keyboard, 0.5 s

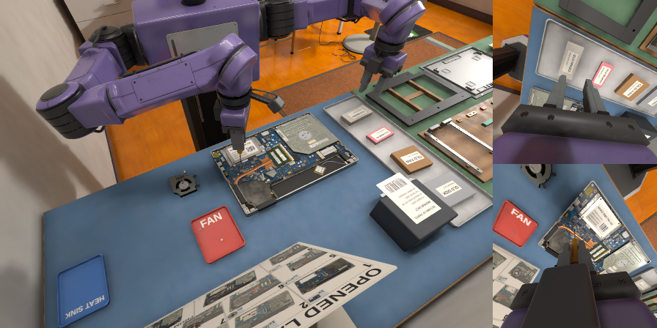R -37 454 431, 0 100 0, 13 0 99, 16. L 345 468 635, 0 100 0, 64 0 -77, 34. Base. Camera 1390, -3 78 62, 100 4 0

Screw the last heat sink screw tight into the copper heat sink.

R> a1 f5 s1 e40 x16
